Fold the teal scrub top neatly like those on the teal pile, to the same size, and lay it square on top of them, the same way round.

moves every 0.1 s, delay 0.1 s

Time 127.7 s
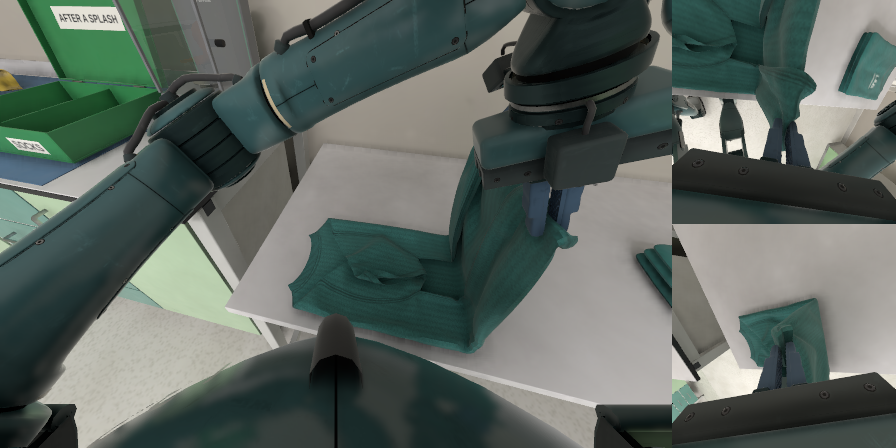C545 R567544344470595507592531477008e617529283 L556543291542590490587457478007e465526309 E500546

R480498505499500496500e487489512 L479497504
R480502505499500495500e489486508 L479501505500500499500
R480504505499500495500 L479504505
R479506504499500496500 L478506505500500499500
R479508505499500495500 L478508505
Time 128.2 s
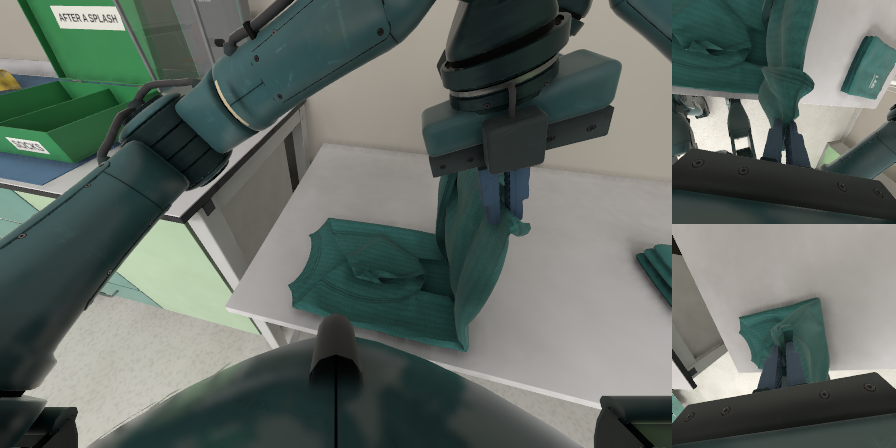C545 R555544346479598505595521476008e608523292 L543542294544589489586455478007e452530312 E500546

R479509505499500495500 L478508505500500499500
R478510505499500495500 L477510505
R477511505499500495500e483494511 L476511505499500499500
R477512505498500494500e481489510 L477513505499500499500
R478513505499500494500e481493510 L477514505500500499500
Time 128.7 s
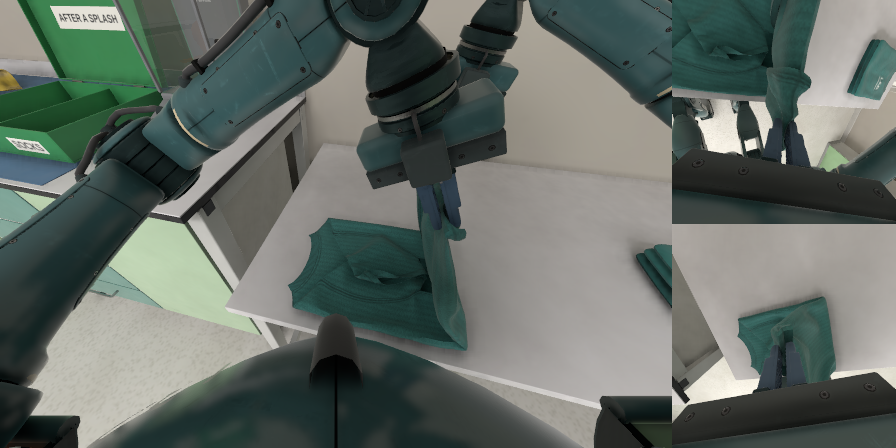C545 R544549349488599503596512476007e600522297 L532547296546588488586453478007e442536313 E500546

R479515505499500494500e479497511 L478515505500500499500
R479515504498500494500 L478515505500500499500
R479516504499500494500 L478516505500500499500
R480517504499500494500 L479517505500500499500
R481518505499500495500 L480519504499500499500
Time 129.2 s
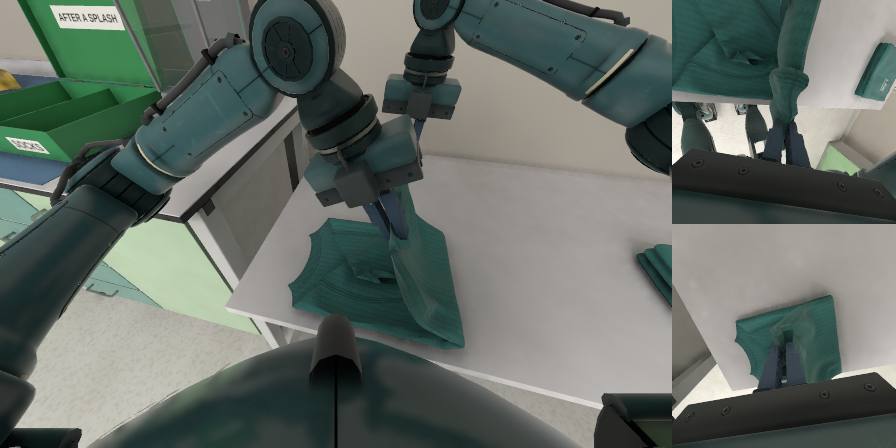C545 R531558352501600500597499476007e585520305 L518555299548587488584450479007e425547310 E500546

R481519504498500494500 L480520504499500499500
R482519504498500494500 L481520504e474514489
R483519504499500494500 L482520504500500499500
R485520503499500494500 L483520503500500499500
R485520503499500495500 L485521504500500499500
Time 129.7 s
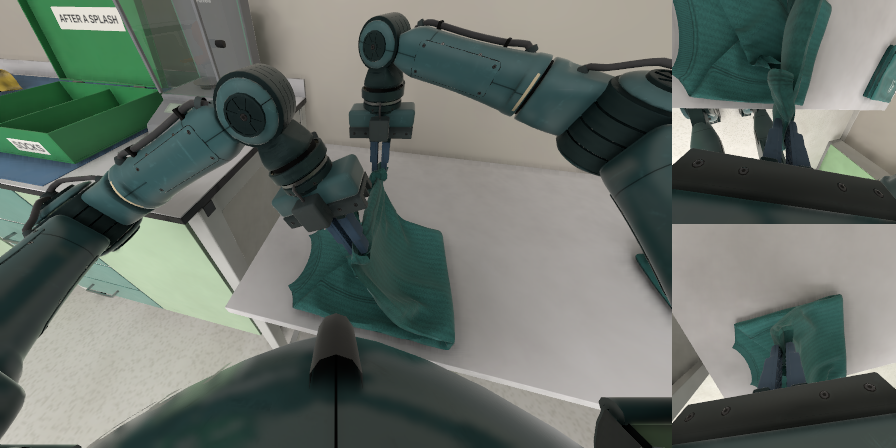C545 R521569354512599497596487476007e572524310 L508567302550586487583448479007e412556304 E500546

R486520503499500495500 L486521503500500499500
R487521503499500494500 L486521503
R488521502499500494500 L487521503500500499500
R489521502499500495500 L489521502499500499500
R491520502499500495500 L490521502499500499500
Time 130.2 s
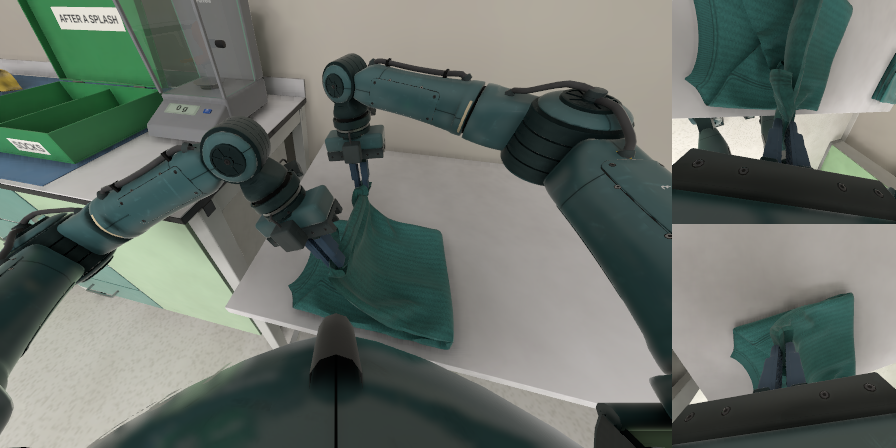C545 R515579355522597495594477476007e562528312 L501578303552585487582447479007e404562298 E500546

R492519502499500495500 L491520502500500499500
R492519501499500495500 L492520501500500499500
R493519501499500496500 L493519501500500499500
R494518501499500496500 L494519502500500499500
R495517501499500496500 L494518501500500499500
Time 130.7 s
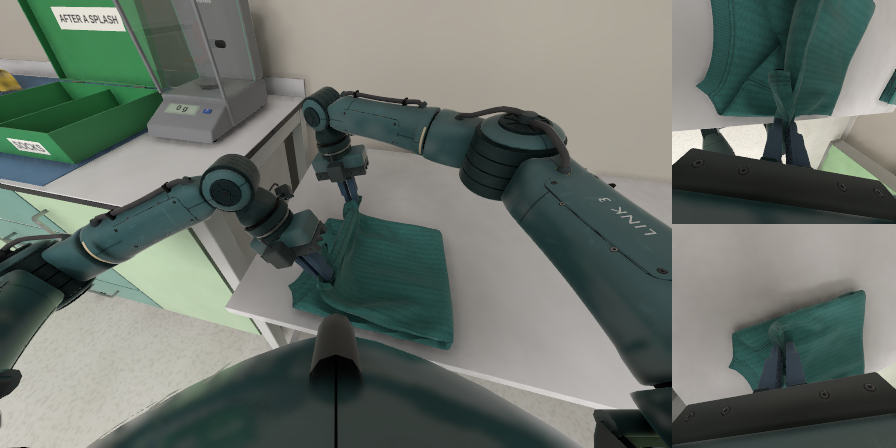C545 R510590356531595493592468477007e551534312 L496589304553583487581445480007e398567291 E500546

R495517501499500496500 L495516501
R496515501499500496500 L496515501500500499500
R497514500499500496500 L497515501
R498513500499500497500 L497514500499500499500
R498513500500500497500 L498513500
